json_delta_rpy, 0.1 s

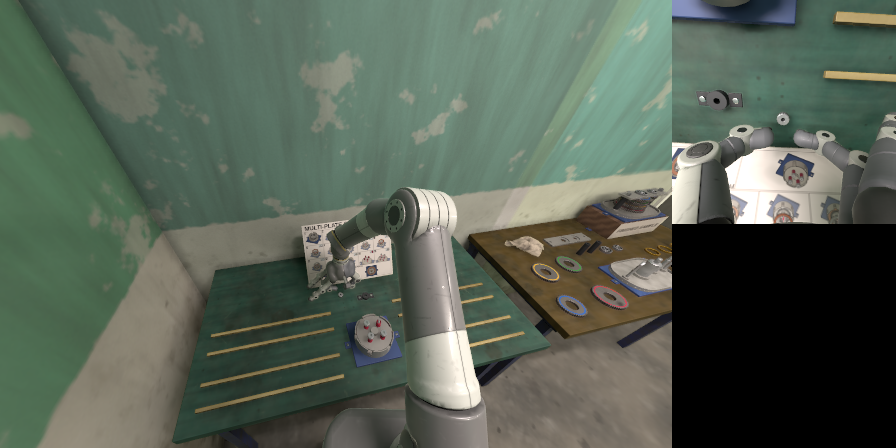R 608 155 53, 0 -1 -100, -23 97 0, 23, tips 0 -24 158, 30 125 157, 0 22 160, -30 125 157. Base. Camera 26 159 864, 78 2 -63, 3 -100 0

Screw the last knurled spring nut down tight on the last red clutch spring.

{}
